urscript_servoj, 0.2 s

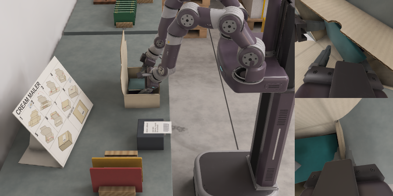R joints -6 33 43 87 14 -12 -8, 525 -151 32, 47 0 -88, 0 -100 0, 13. L joints -15 36 39 92 -32 -35 -120, 520 -4 63, 55 -46 -70, -1 83 -55, 80. Torso joints 717. Base. Camera 439 1548 1103, 3 -81 -58, -100 -1 -3
servoj([-0.1045, 0.5718, 0.7542, 1.5220, 0.2406, -0.2018, -0.1398]) # right
rq_move(219) # right
servoj([-0.2621, 0.6216, 0.6886, 1.6112, -0.5594, -0.6032, -2.0964]) # left
rq_move(37) # left
set_torso([0.717])
set_base([0.000, 0.000, 0.0000])

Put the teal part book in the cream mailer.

servoj([-0.1041, 0.5769, 0.7495, 1.5202, 0.2466, -0.1952, -0.1450]) # right
rq_move(255) # right
servoj([-0.3236, 0.6051, 0.7263, 1.5728, -0.3413, -0.5236, -2.2936]) # left
rq_move(0) # left
